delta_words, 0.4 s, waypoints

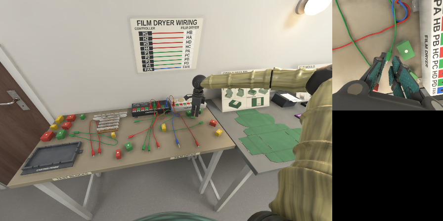R 202 554 684, 2 100 -1, 33 0 95, 18. Base. Head -17 38. Camera 610, 0 61 79, 100 0 0

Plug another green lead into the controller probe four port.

R right 6 down 20 near 1 cw 1 B500500500
